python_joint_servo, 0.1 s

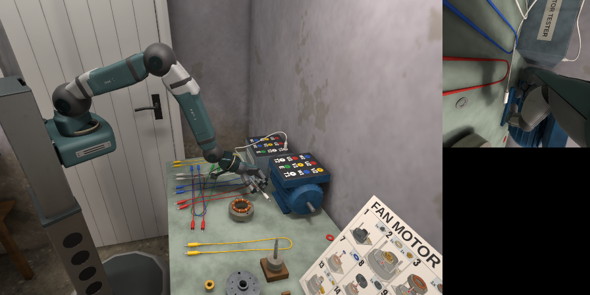R joints 45 63 99 -39 -69, 497 -476 36, -1 -79 -62, 99 6 -9, 8, tips 18 31 106, 18 64 108, 6 44 74. Torso joints 754. Base. Camera -112 -967 657, 56 67 -49, 75 -66 -3
arm.servo_j([0.788, 1.091, 1.731, -0.675, -1.206])
arm.gripper.move(0.008)
arm.move_thumb(0.018, 0.031, 0.106)
arm.move_index(0.018, 0.064, 0.108)
arm.move_middle(0.006, 0.044, 0.074)
torso.move(0.754)
base.move(0.000, 0.000, 0.000)

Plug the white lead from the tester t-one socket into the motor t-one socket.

arm.move_thumb(0.018, 0.030, 0.106)
arm.move_index(0.018, 0.063, 0.107)
arm.move_middle(0.006, 0.043, 0.075)
